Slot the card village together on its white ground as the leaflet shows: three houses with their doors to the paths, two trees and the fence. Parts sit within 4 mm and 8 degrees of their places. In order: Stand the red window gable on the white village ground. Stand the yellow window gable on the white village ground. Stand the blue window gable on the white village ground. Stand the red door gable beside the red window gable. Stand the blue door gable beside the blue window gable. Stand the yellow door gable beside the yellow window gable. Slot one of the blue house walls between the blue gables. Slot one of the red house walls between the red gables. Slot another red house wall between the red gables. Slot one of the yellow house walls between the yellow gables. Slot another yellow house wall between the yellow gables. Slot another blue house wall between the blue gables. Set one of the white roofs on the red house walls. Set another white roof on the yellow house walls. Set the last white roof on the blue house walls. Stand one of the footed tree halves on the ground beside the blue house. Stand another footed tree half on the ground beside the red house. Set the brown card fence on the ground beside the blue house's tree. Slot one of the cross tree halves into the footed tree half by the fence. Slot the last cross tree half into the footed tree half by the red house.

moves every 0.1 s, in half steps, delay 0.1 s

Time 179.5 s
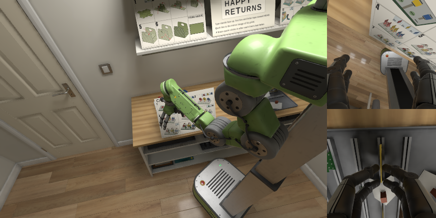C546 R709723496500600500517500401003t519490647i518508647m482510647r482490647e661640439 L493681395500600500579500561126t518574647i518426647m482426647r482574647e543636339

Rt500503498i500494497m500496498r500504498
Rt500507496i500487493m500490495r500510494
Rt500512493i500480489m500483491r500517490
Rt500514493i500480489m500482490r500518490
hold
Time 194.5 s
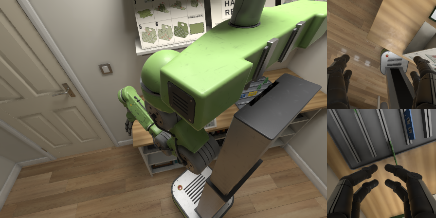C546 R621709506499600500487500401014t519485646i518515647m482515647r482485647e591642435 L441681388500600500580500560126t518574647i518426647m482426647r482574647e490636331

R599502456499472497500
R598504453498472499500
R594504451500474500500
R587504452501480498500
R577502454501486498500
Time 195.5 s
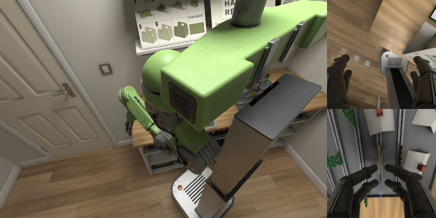C546 R661713486499600500516500401014t519485646i518515647m482515647r482485647e611638429 L441681388500600500580500560126t518574647i518426647m482426647r482574647e490636331

hold
hold
hold
R499498497
R496504500
R491514504
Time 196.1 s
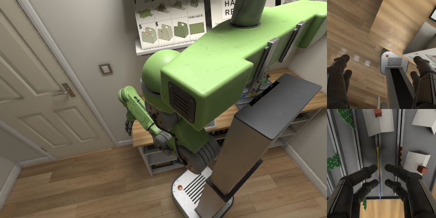C546 R661714486500600500516500401014t519485646i518515647m482515647r482485647e611638429 L441681388500600500580500560126t518574647i518426647m482426647r482574647e490636331

R490524506
R494530504
R496530500t500505500i500494500m500495500r500506500
R496522498
R499512497501498498500t500505500i500494500m500494500r500506500
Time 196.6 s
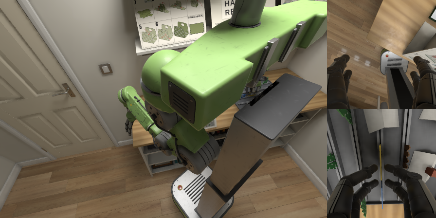C546 R659721487500600500516500401011t519486647i518514647m482514647r482486647e611638430 L441681388500600500580500560126t518574647i518426647m482426647r482574647e490636331

Rt500505500i500494500m500494500r500506500
Rt500505500i500495500m500494500r500505500
Rt500501500i500498499m500498499r500502499
Rt500505497i500491495m500492496r500508496
Rt500510495i500483491m500485492r500515492
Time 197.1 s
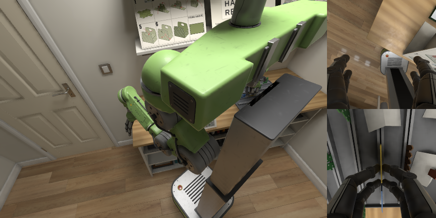C546 R659723487500600500517500401000t519492647i518508648m482507647r482493647e611638431 L441681388500600500580500560126t518574647i518426647m482426647r482574647e490636331

Rt500513493i500479489m500481489r500520489
Ri500480490
Rt500513493
R499490497m500482491
R501474498t500513494
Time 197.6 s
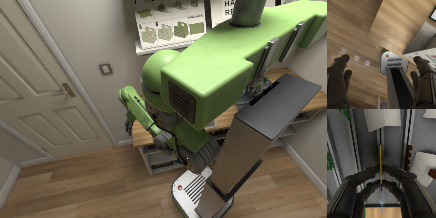C546 R659723487500600500517500401000t519493646i518506646m482505646r482495646e611638431 L441681388500600500580500560126t518574647i518426647m482426647r482574647e490636331

R501456498
R499440497
R491426500
R479416507
R457424519499506502500
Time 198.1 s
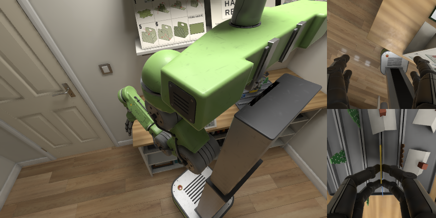C546 R658708488501600501517501401000t519493646i518506646m482505646r482495646e609639428 L441681388500600500580500560126t518574647i518426647m482426647r482574647e490636331

R431444530499514502500
R411466538497520501500
R403484541497526501500
R401492537499530502500
R401494533501530503500
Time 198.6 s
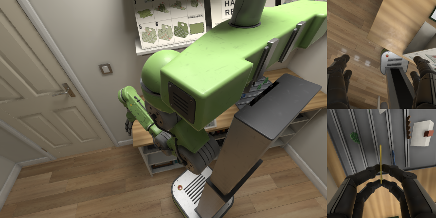C546 R637698498501600500500500400000t519493646i518506646m482505646r482495646e600639430 L441681388500600500580500560126t518574647i518426647m482426647r482574647e490636331

R400496530500530500500
R401496528500530500500
R398496525501532503500
R398496520501532503500
R397496518500530500500
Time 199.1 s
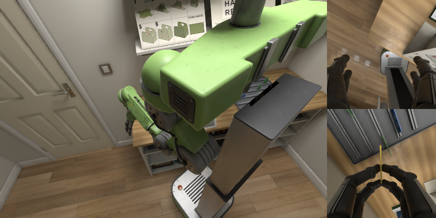C546 R610697506500600500471500404000t519493646i518506646m482505646r482495646e588642432 L441681388500600500580500560126t518574647i518426647m482426647r482574647e490636331

R398496516500530500500
R397494513501532503500
R396494510501532503500
R394494505500532500500
R394496501500532500500
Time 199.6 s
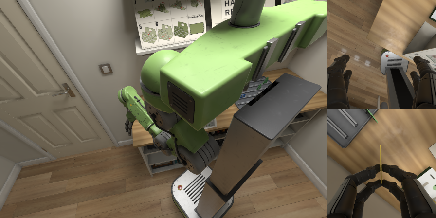C546 R582696510501600500444500417000t519493646i518506646m482505646r482495646e578643434 L441681388500600500580500560126t518574647i518426647m482426647r482574647e490636331

R395496499501532503500
R396494497501532503500
R396494493500532500500
R396496488500530500500
R396496484499530502500
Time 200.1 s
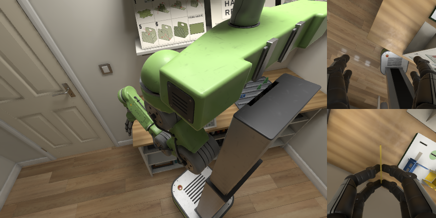C546 R553695510501600500422501437000t519493646i518506646m482505646r482495646e566643435 L441681388500600500580500560126t518574647i518426647m482426647r482574647e490636331

R396494484501530503500
R398496480502532501500
R399496478500532500500
R399494474499530502500
R402494473501528503500
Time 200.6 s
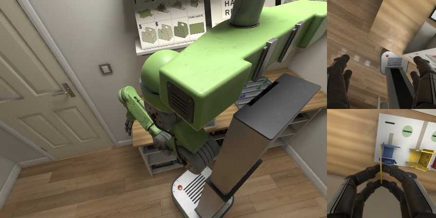C546 R525695505501600500407501462000t519493646i518506646m482505646r482495646e554642434 L441681388500600500580500560126t518574647i518426647m482426647r482574647e490636331

R409498472501522503500
R420500473502514501500
R437508475500506500500
R455520482
R474526489
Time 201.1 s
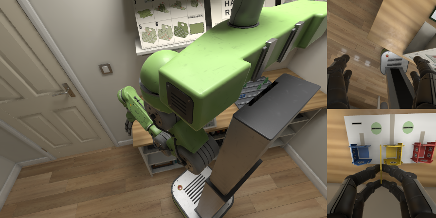C546 R503696499501600500403501476000t519493646i518506646m482505646r482495646e544640433 L441681388500600500580500560126t518574647i518426647m482426647r482574647e490636331

R492522494
R501514498
hold
hold
hold
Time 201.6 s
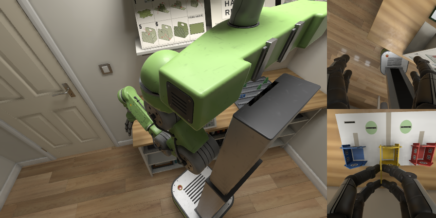C546 R501701498501600500403500476000t519493646i518506646m482505646r482495646e543641433 L441681388500600500580500560126t518574647i518426647m482426647r482574647e490636331

hold
R499506497501500503500
R499516497
R502518496
R501514498
R501518498
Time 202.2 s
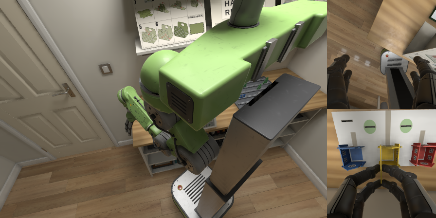C546 R501703498499600500403499476000t519493646i518506646m482505646r482495646e543641433 L441681388500600500580500560126t518574647i518426647m482426647r482574647e490636331

R501520498
R502520496
R502520496
R501522498
R501520498
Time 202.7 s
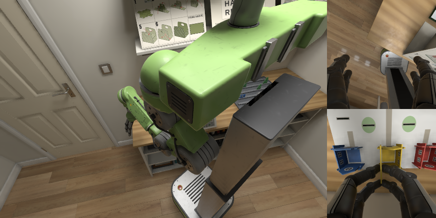C546 R501709498500600500403500476000t519493646i518506646m482505646r482495646e543642433 L441681388500600500580500560126t518574647i518426647m482426647r482574647e490636331

R501516498
R501514498
R501512498
R502508496
R502504496
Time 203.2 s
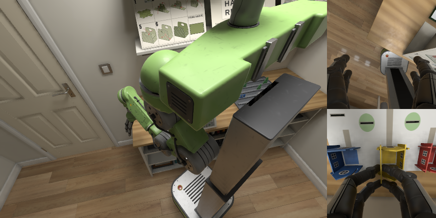C546 R501714498500600500403499476000t519493646i518506646m482505646r482495646e542641433 L441681388500600500580500560126t518574647i518426647m482426647r482574647e490636331

hold
hold
hold
R502506501
R502514501
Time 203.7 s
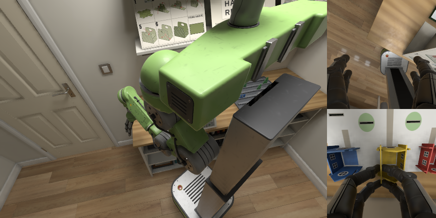C546 R501715498499600500403499476000t519493646i518506646m482505646r482495646e543642433 L441681388500600500580500560126t518574647i518426647m482426647r482574647e490636331

R503518499
R503516499
R502514496
R501508498
R501504498
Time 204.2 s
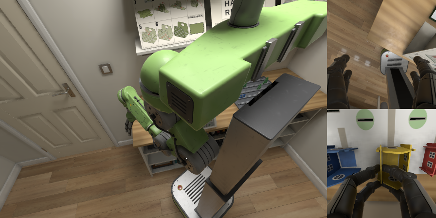C546 R501719498499600500403499476000t519493646i518506646m482505646r482495646e542641434 L441681388500600500580500560126t518574647i518426647m482426647r482574647e490636331

hold
hold
hold
hold
hold
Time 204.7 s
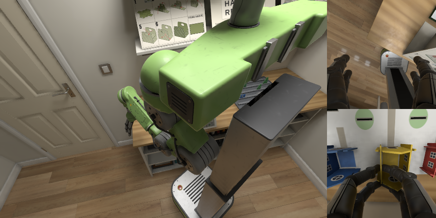C546 R501720498499600500403499476000t519493646i518506646m482505646r482495646e542641434 L441681388500600500580500560126t518574647i518426647m482426647r482574647e490636331

R502500496500498500500t500507497i500490496m500490496r500510496
Rt500501500i500499500m500499500r500501500
R501498498t500499500i500501500m500501500r500499500
Rt500498500i500501500m500501500r500499500
Rt500498499i500502499m500502499r500498499
Rt500497499i500502499m500502499r500498499
Rt500494500i500507500m500506500r500493500
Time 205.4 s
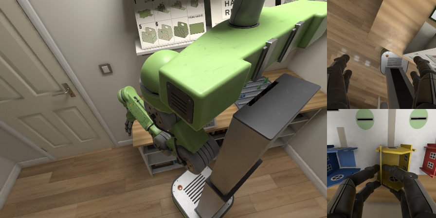C546 R501720498499600500403499475002t519490646i518508647m482508646r482492646e542641434 L441681388500600500580500560126t518574647i518426647m482426647r482574647e490636331

Rt500496501m500506501
Rm500505501
R503496499t500499500
R503482499r500499500
R504466497
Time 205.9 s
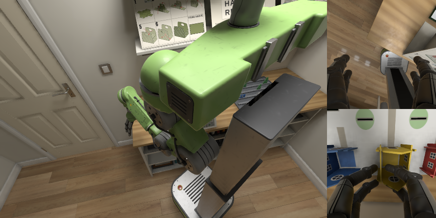C546 R501720498499600500403499475013t519486647i518515647m482514647r482486647e542641434 L441681388500600500580500560126t518574647i518426647m482426647r482574647e490636331

R512450504
R526442511
R553448524500492500500
R578464537500484500500
R594484540498476499500
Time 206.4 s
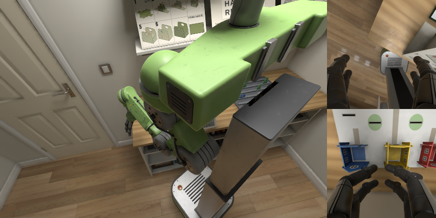C546 R507708501499600500404499473014t519485646i518515647m482514647r482485646e546642434 L441681388500600500580500560126t518574647i518426647m482426647r482574647e490636331

R600496541498470499500
R604504534500466500500
R604504530501466498500
R605506524501464498500
R606506520501464498500
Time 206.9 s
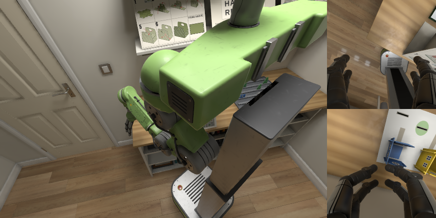C546 R534707511499600499415499448014t519485646i518515647m482514647r482485646e557642438 L441681388500600500580500560126t518574647i518426647m482426647r482574647e490636331

R606506513501464498500
R606506508501464498500
R606506502501464498500
R606506495500464500500
R606506486500462500500
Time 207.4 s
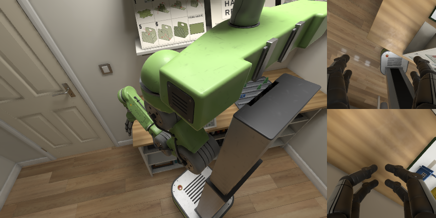C546 R562709515499600499437499422014t519485646i518515647m482514647r482485646e569643439 L441681388500600500580500560126t518574647i518426647m482426647r482574647e490636331

R604506481501462498500
R602506475501464498500
R601506468501464498500
R601506464501464498500
R598506457501464498500
